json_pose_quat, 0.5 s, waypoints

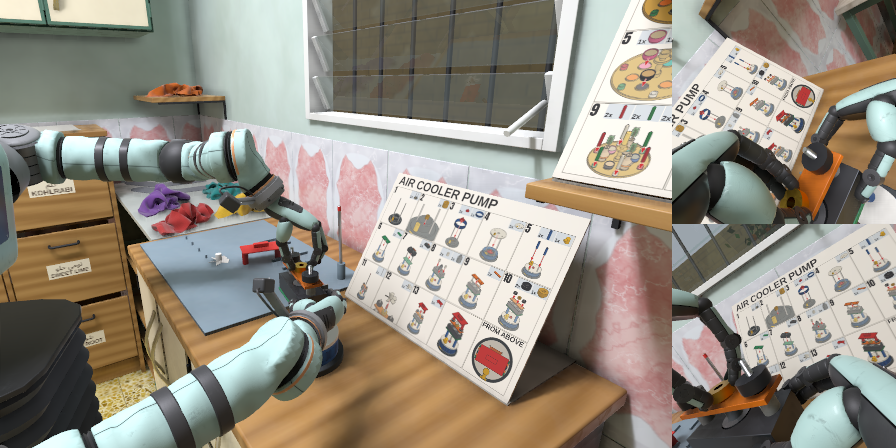R 582 -94 131, -19 95 -26, 98 20 0, 39, tips 13 16 104, 18 67 106, 4 68 106. L 576 -57 178, -1 0 -100, -99 14 1, 16, tips 14 -25 104, 18 -53 105, 4 -54 105. Base. Camera 493 -707 464, 20 93 -32, 98 -21 -1
{"right": {"position": [0.582, -0.094, 0.131], "rotation": [0.471, -0.502, -0.615, -0.386], "gripper": 0.039, "thumb": [0.013, 0.016, 0.104], "index": [0.018, 0.067, 0.106], "middle": [0.004, 0.068, 0.106]}, "left": {"position": [0.576, -0.057, 0.178], "rotation": [0.002, 0.654, -0.757, -0.002], "gripper": 0.016, "thumb": [0.014, -0.025, 0.104], "index": [0.018, -0.053, 0.105], "middle": [0.004, -0.054, 0.105]}, "base": [0.000, 0.000, 0.000]}

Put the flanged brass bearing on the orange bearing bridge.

{"right": {"position": [0.582, -0.096, 0.131], "rotation": [0.472, -0.502, -0.615, -0.385], "gripper": 0.025, "thumb": [0.017, 0.054, 0.088], "index": [0.018, 0.039, 0.098], "middle": [0.004, 0.053, 0.102]}, "left": {"position": [0.575, -0.057, 0.176], "gripper": 0.009, "thumb": [0.014, -0.028, 0.104], "index": [0.017, -0.050, 0.105], "middle": [0.004, -0.053, 0.104]}}
